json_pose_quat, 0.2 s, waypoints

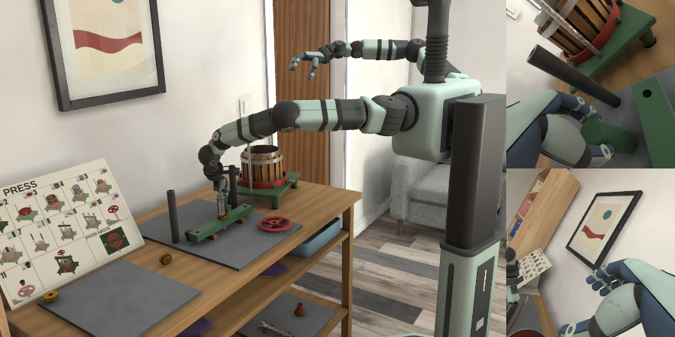R 546 100 464, -10 66 -74, 43 70 57, 60, tips 12 3 105, 17 75 105, 4 75 106, -10 76 102. L 493 531 84, -2 2 -100, -72 69 3, 29, tips 12 -16 105, 21 -57 105, 5 -59 105, -8 -34 50. Base. Camera -749 1317 643, 77 -57 -30, -61 -79 -5
{"right": {"position": [0.546, 0.100, 0.464], "rotation": [0.126, -0.188, -0.915, -0.335], "gripper": 0.060, "thumb": [0.012, 0.003, 0.105], "index": [0.017, 0.075, 0.105], "middle": [0.004, 0.075, 0.106], "ring": [-0.010, 0.076, 0.102]}, "left": {"position": [0.493, 0.531, 0.084], "rotation": [0.004, 0.392, -0.920, -0.012], "gripper": 0.029, "thumb": [0.012, -0.016, 0.105], "index": [0.021, -0.057, 0.105], "middle": [0.005, -0.059, 0.105], "ring": [-0.008, -0.034, 0.050]}, "base": [0.000, 0.000, 0.000]}

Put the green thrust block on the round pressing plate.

{"right": {"position": [0.545, 0.100, 0.464], "rotation": [0.125, -0.193, -0.913, -0.336]}, "left": {"position": [0.493, 0.527, 0.164], "rotation": [0.002, 0.398, -0.917, -0.011], "gripper": 0.015, "thumb": [0.014, -0.041, 0.097], "index": [0.019, -0.044, 0.101], "middle": [0.004, -0.046, 0.100], "ring": [-0.008, -0.034, 0.049]}}
